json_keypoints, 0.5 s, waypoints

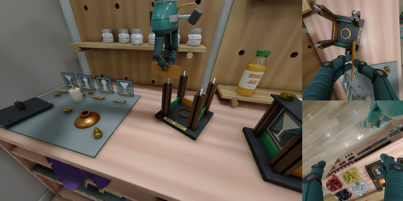R 269 -326 387, 0 0 -100, 0 100 0, 126, tips 0 -75 146, 12 74 147, -12 74 147. L 450 279 229, 14 3 -99, -97 -18 -15, 0, tips 0 9 145, 12 -7 146, -12 -7 146. Base. Head 45 32. Camera 172 63 318, 60 60 -53, 71 -71 0
{"right": {"points": [269.2, -326.5, 506.6, 269.5, -399.4, 386.5, 269.2, -253.3, 386.6], "thumb": [0.0, -74.9, 145.6], "index": [11.5, 73.6, 146.7], "middle": [-11.5, 73.6, 146.7]}, "left": {"points": [432.6, 275.3, 348.1, 440.2, 277.6, 227.9, 459.6, 281.2, 230.9], "thumb": [0.0, 8.9, 145.1], "index": [11.5, -6.9, 146.3], "middle": [-11.5, -7.3, 145.9]}, "base": [0.0, 0.0, 0.000], "head": [0.785, 0.559]}

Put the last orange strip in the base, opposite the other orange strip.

{"right": {"points": [269.5, -326.7, 506.1, 269.7, -399.5, 386.0, 269.4, -253.4, 386.2]}, "left": {"points": [470.4, 224.1, 341.2, 469.5, 224.0, 220.8, 489.4, 224.9, 222.3], "thumb": [0.0, -6.1, 137.9], "index": [11.5, 4.3, 140.8], "middle": [-11.5, 4.0, 140.5]}, "base": [-0.1, 0.1, 0.000], "head": [0.783, 0.559]}
